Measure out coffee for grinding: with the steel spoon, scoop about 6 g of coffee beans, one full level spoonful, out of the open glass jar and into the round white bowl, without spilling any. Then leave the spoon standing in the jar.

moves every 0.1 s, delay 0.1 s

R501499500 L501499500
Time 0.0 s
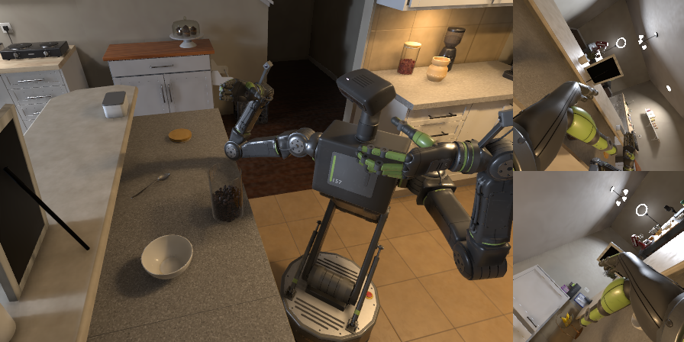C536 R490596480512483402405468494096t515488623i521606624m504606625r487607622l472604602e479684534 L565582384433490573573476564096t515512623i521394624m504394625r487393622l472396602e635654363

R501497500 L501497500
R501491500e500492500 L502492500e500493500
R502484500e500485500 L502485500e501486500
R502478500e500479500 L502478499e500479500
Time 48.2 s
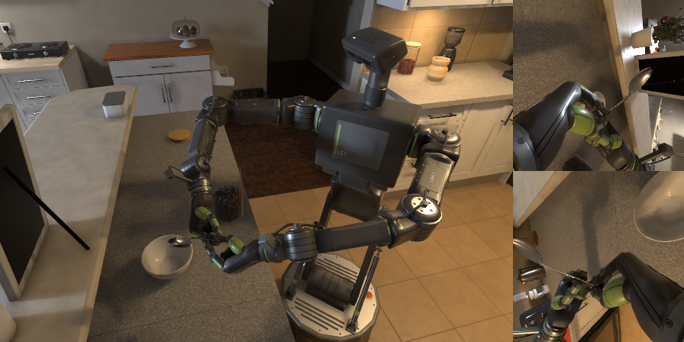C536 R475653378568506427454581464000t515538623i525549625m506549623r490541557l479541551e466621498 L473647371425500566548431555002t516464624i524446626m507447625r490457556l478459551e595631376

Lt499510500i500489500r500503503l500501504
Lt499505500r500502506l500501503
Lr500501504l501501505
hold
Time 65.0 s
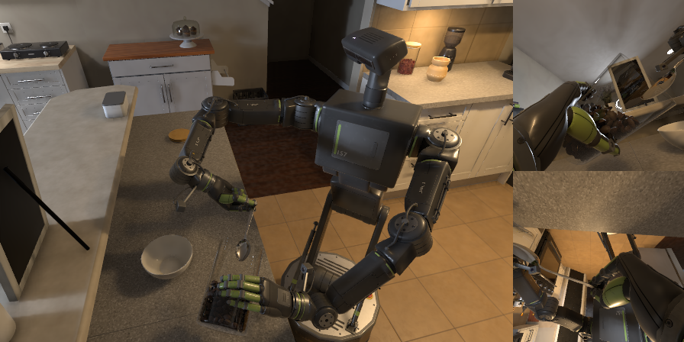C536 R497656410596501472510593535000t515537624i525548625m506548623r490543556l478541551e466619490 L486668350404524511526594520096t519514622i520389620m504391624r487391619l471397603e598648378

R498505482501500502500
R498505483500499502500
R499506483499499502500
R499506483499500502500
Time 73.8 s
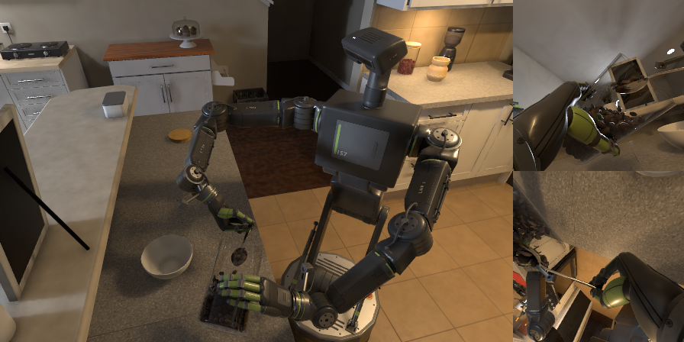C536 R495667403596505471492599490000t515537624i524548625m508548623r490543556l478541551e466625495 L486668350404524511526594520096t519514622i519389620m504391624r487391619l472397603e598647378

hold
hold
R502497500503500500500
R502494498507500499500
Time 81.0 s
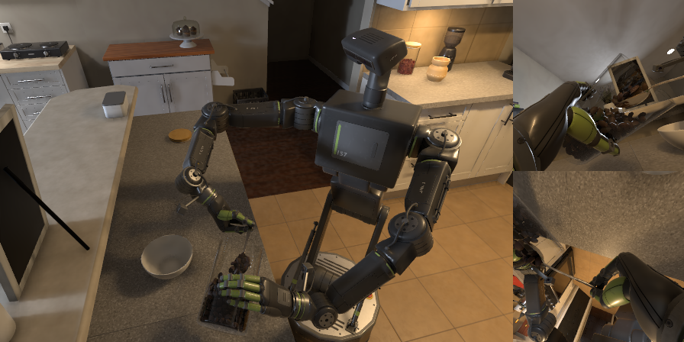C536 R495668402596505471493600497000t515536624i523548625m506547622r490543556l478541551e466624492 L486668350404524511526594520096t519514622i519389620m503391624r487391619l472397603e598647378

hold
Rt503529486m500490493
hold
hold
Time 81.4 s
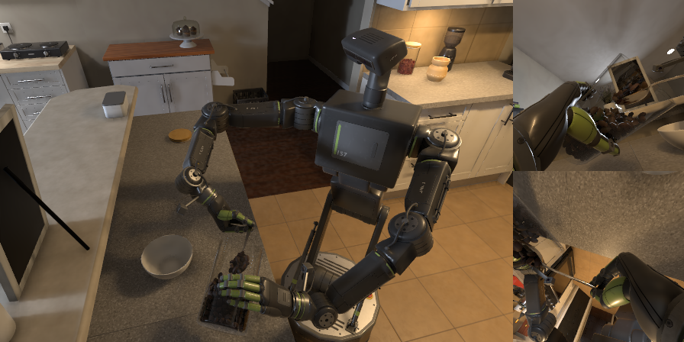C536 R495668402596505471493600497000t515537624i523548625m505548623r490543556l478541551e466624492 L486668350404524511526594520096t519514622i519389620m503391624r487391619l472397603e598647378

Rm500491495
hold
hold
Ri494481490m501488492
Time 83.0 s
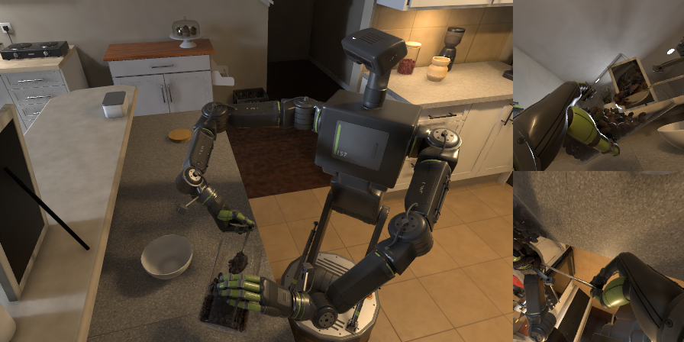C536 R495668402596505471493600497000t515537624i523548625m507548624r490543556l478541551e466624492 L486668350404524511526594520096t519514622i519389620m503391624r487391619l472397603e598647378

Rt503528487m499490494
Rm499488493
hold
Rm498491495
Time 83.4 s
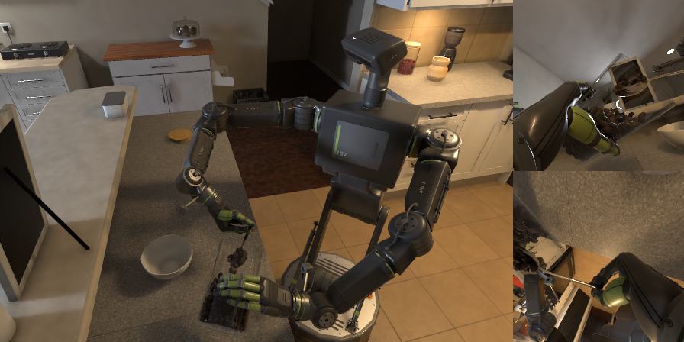C536 R495668402596505471493600497000t514537624i523548625m507549624r490543556l478541551e466624492 L486668350404524511526594520096t519514622i519389620m503391624r487391619l472397603e598647378

hold
hold
Rt504528487m499489493
hold
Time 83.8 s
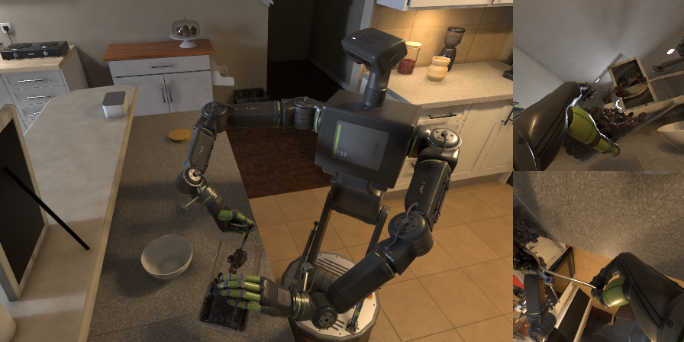C536 R495668402596505471493600497000t514537624i523548625m505549624r490543556l478541551e466624492 L486668350404524511526594520096t519514622i519389620m503391624r487391619l472397603e598647378

hold
Rm498492496
hold
hold
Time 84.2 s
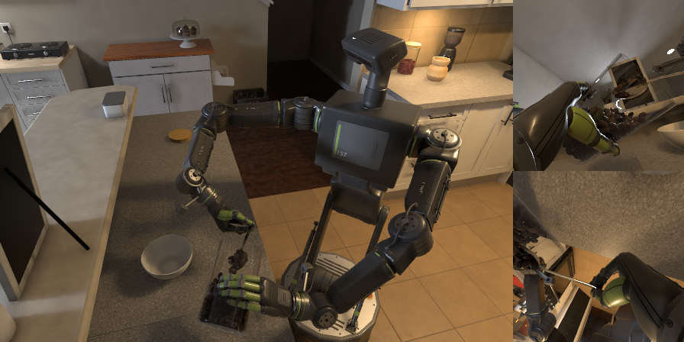C536 R495668402596505471493600497000t514537624i523548625m508549623r490543556l478541551e466624492 L486668350404524511526594520096t519514622i519389620m503391624r487391619l472397603e598647378

Ri494482491m498490494
hold
hold
Rt504529487i493481490
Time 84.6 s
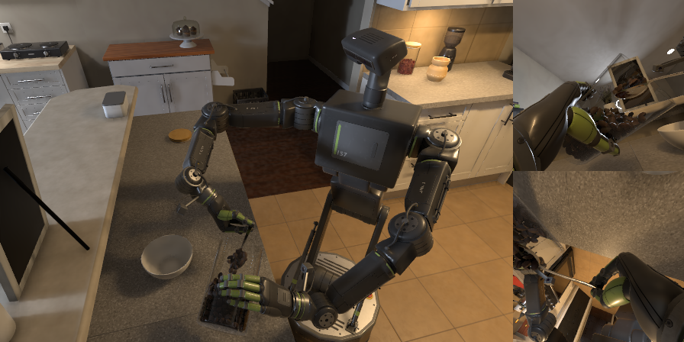C536 R495668402596505471493600497000t514537624i524548625m507549624r490543556l478541551e466624492 L486668350404524511526594520096t519514622i519389620m503391624r487391619l472397603e598647378

hold
hold
hold
hold
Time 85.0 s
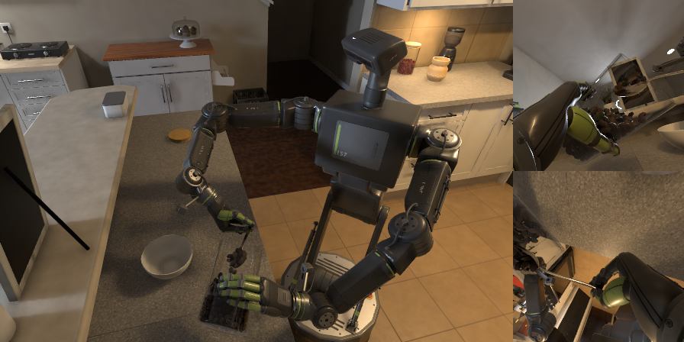C536 R495668402596505471493600497000t514537624i524547625m507549624r490543556l478541551e466624492 L486668350404524511526594520096t519514622i519389620m503391624r487391619l472397603e598647378

hold
hold
hold
R500499492499500501500t505529486m498489493
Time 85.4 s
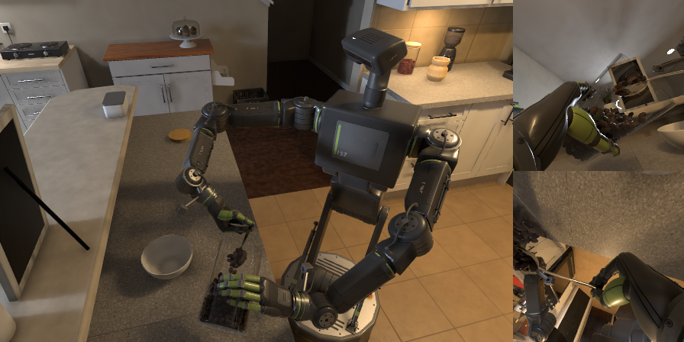C536 R495668402596505471493600497000t514537624i524547625m507549624r490543556l478541551e466624492 L486668350404524511526594520096t519514622i519389620m503391624r487391619l472397603e598647378

R498499483
R498498483500500504500
R499496488502500508500
R499492493504500513500
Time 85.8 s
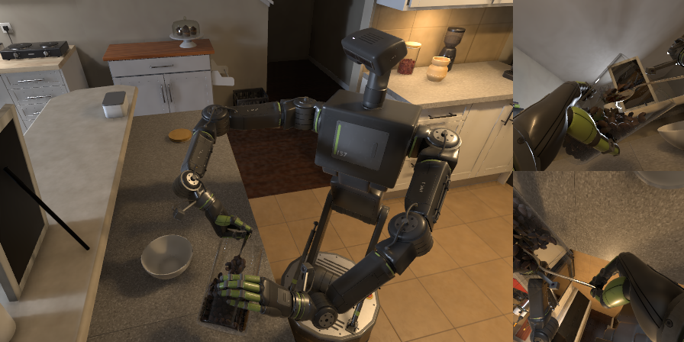C536 R494668396595509472489599497000t515537624i524548625m507549623r490543556l478541551e467624487 L486668350404524511526594520096t519514622i519389620m503391624r487391619l472397603e598647378

R500490497506499516500
R500489498506499518500e505475488
R500491497506500516500
R500493497504500509500
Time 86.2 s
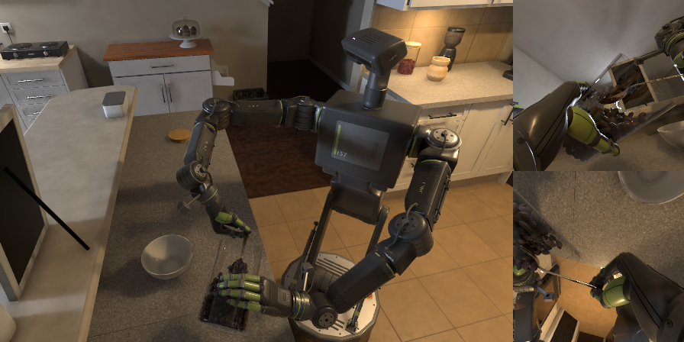C536 R492665394590536475465593506000t515537624i524548625m507549623r490543556l478541551e468613481 L486668350404524511526594520096t519514622i519389620m503391624r487391619l472397603e598647378

R502497499501500501500
R502501501498500492500
R503503501496501485500
R503504501495501482500t506529487i494482491
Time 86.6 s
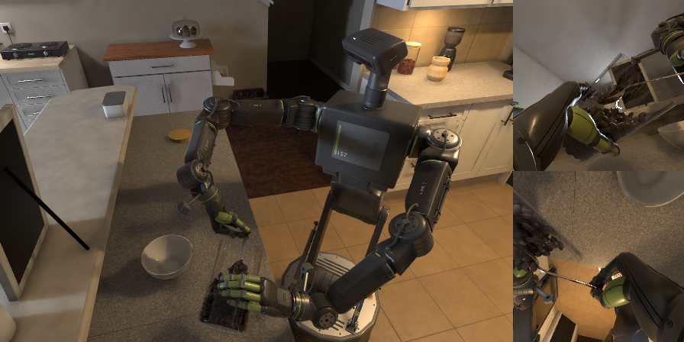C536 R493665394592530475470595506000t515537624i524548625m507549623r490543556l478541551e468614481 L486668350404524511526594520096t519514622i519389620m503391624r487391619l472397603e598647378

R504504501494501482500
R505504501494501482500
R505504501495501482500
R505503501495501482500
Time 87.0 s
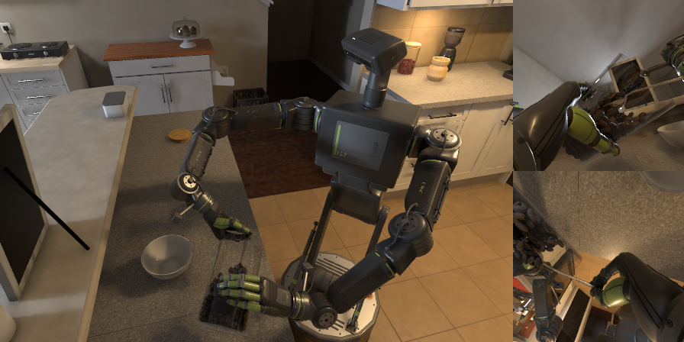C536 R494667394596503472496600498000t515537624i523548625m507548623r490543556l478541551e467623482 L486668350404524511526594520096t519514622i519389620m503391624r487391619l472397603e598647378

R505503501494501482500
R504504501494501483500
R504504502495501485500
R503500503498500498500
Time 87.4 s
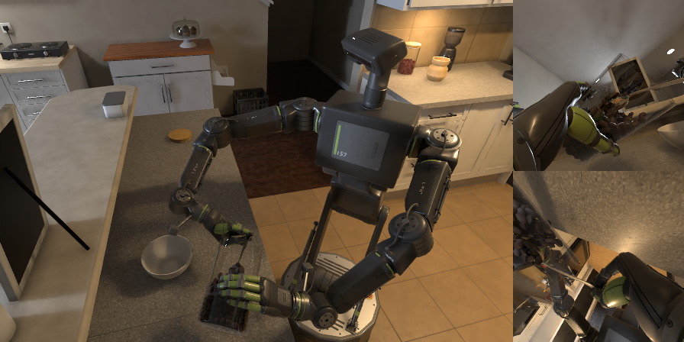C536 R495668394593476471522597490000t515537624i523548625m507548623r490543556l478541551e468633482 L486668350404524511526594520096t519514622i519389620m503391624r487391619l472397603e598647378

R501497504501500511500e498486502
R500496505503500517500
R500496505503500518500t505529486i495482491
R500497506502500516500
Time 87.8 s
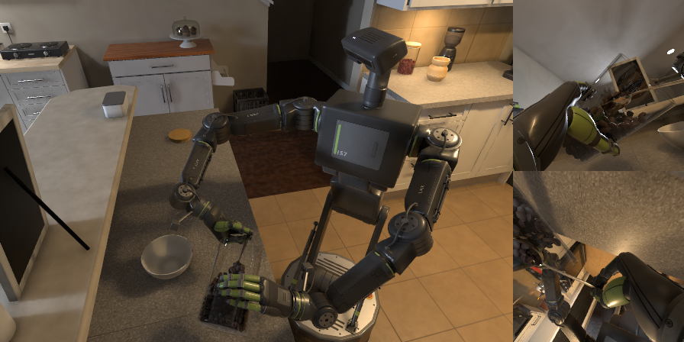C536 R494668395595493471505600493000t515537624i523548625m507548623r490543556l478541551e467628484 L486668350404524511526594520096t519514622i519389620m503391624r487391619l472397603e598647378

R501496508502500513500
R503496513501500508500
R505494517
R505495519
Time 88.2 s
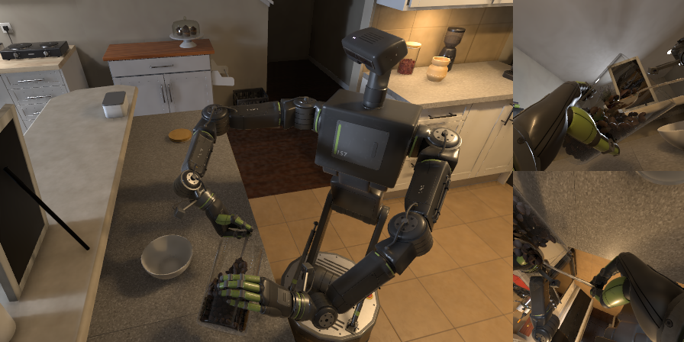C536 R495668399596505471493600495000t515537624i523549625m507548623r490543556l478541551e466624488 L486668350404524511526594520096t519514622i519389620m503391624r487391619l472397603e598647378

R505495516
R504497509
R503498503500499500500
hold
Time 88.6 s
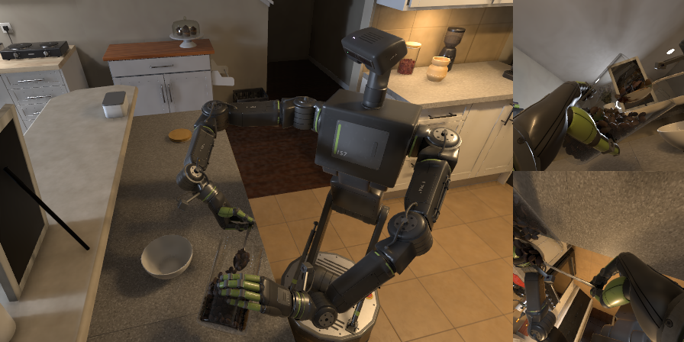C536 R496667404596505471493600495000t515537624i523549625m507548623r490543556l478541551e466624495 L486668350404524511526594520096t519514622i519389620m503391624r487391619l472397603e598647378

R502498500
hold
hold
hold
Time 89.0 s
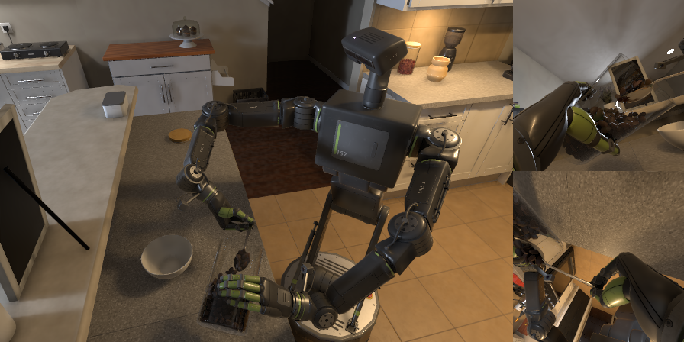C536 R496667404596505472493600495000t515537624i523549625m507548623r490543556l478541551e466624494 L486668350404524511526594520096t519514622i519389620m503391624r487391619l472397603e598647378

hold
hold
hold
hold
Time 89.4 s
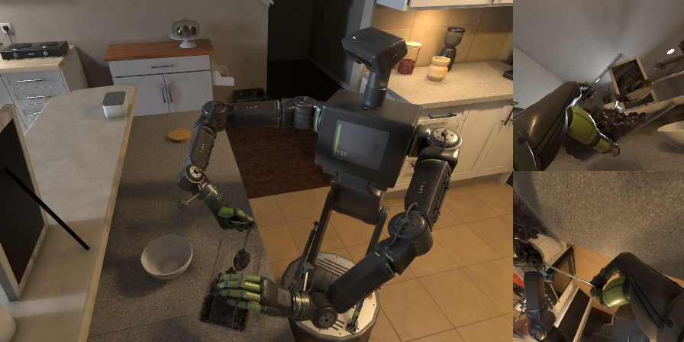C536 R496667404596505471493600495000t515537624i523549625m507548623r490543556l478541551e466624494 L486668350404524511526594520096t519514622i519389620m503391624r487391619l472397603e598647378

hold
hold
hold
hold
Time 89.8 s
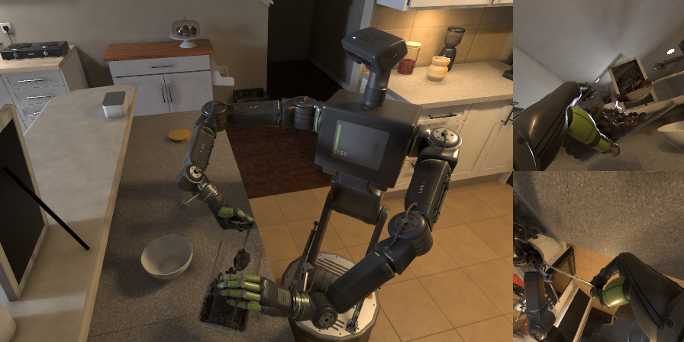C536 R496667404596505471493600495000t515537624i523549625m507548623r490543556l478541551e466624494 L486668350404524511526594520096t519514622i519389620m503391624r487391619l472397603e598647378

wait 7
Rt504529487i495483492
hold
hold
hold
hold
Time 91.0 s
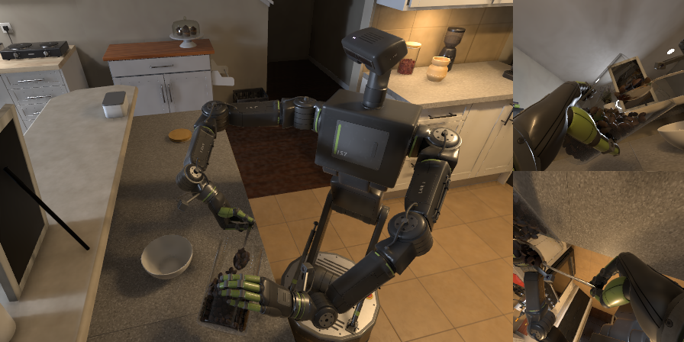C536 R496667404596505471493600495000t515537624i524549625m507548623r490543556l478541551e466624494 L486668350404524511526594520096t519514622i519389620m503391624r487391619l472397603e598647378

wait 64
Rt505529486
hold
hold
hold
hold
hold
hold
hold
hold
R504497510
R506495520499501500500
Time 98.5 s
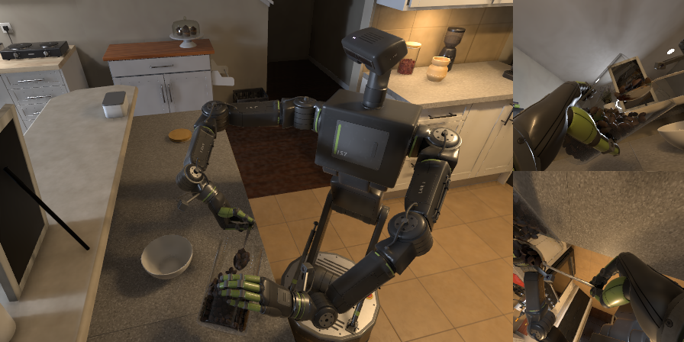C536 R496667404596505471493600495000t516537624i524549625m507548623r490543556l478541551e466624494 L486668350404524511526594520096t519514622i519389620m503391624r487391619l472397603e598647378

R506494525
R506494526499501500500
R507495526
R506495525498501500500
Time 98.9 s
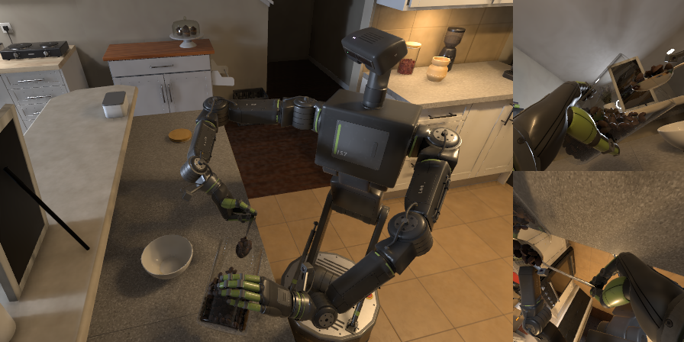C536 R498665413595505470493600494000t516537624i524549625m507548623r490543556l478541551e466624505 L486668350404524511526594520096t519514622i519389620m503391624r487391619l472397603e598647378

R503498524498504499500
R499502522499507499500
R495506516500509500500
R492508508500511500500
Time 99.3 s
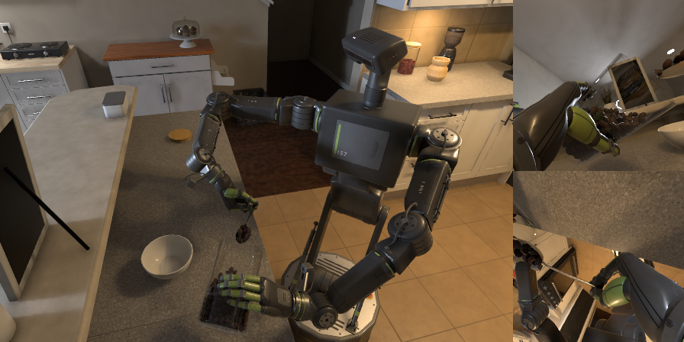C536 R498665423593503464494600492000t516537624i524549625m507548623r490543556l478541551e468624518 L486668350404524511526594520096t519514622i519389620m503391624r487391619l472397603e598647378

R491509503500512500500
R490510502500512500500
R490509501500511500500
R489509501500512500500
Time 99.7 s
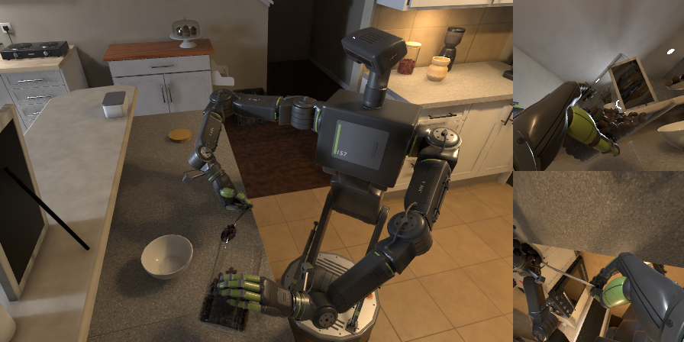C536 R493669425586503449493600494000t516537624i524549625m507548623r490543556l478541551e470625525 L486668350404524511526594520096t519514622i519389620m503391624r487391619l472397603e598647378

R489509499500512500500
R488509498500512500500
R487509496500512501500
R486509495500512501500
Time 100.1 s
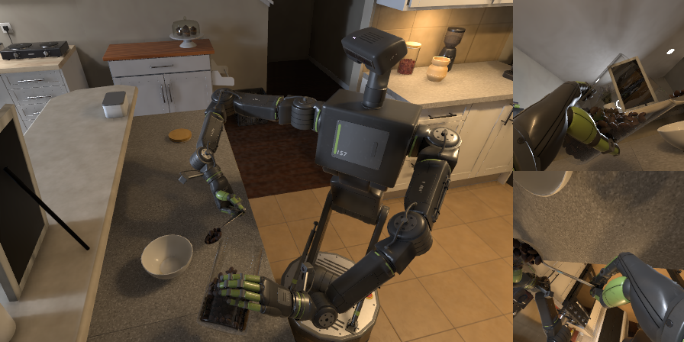C536 R487674423576503435493600495000t516537624i524549625m507548623r490543556l478541551e471626528 L486668350404524511526594520096t519514622i519389620m503391624r487391619l472397603e598647378

R485509494500512500500
R484508492500512500500
R484508491500512500500
R484508490500512500500
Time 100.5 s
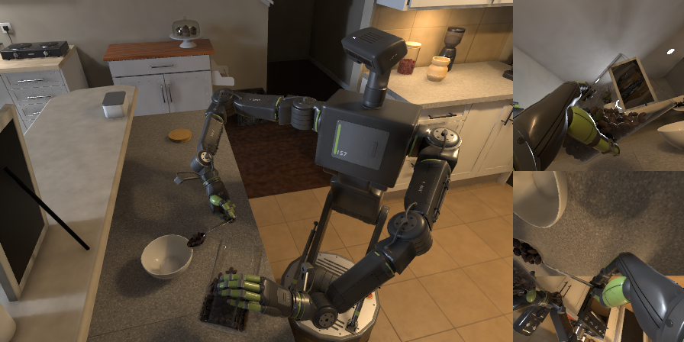C536 R480678420563503422492600497000t516537624i524549625m507548623r490543556l478541551e471626529 L486668350404524511526594520096t519514622i519389620m503391624r487391619l472397603e598647378

R484508490500512500500
R485507491500512501500e496499491
R489506493500509501500
R492503495500506500500
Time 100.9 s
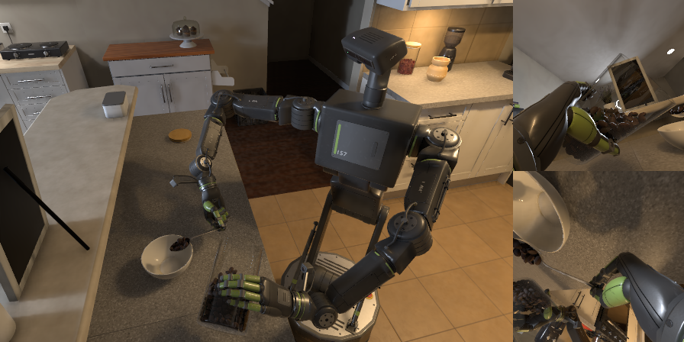C536 R472683415548503413492600499000t516537624i524549625m507548623r490543556l478541551e470627526 L486668350404524511526594520096t519514622i519389620m503391624r487391619l472397603e598647378

R497501498500503500500
hold
R502498501500501501500
R502498501
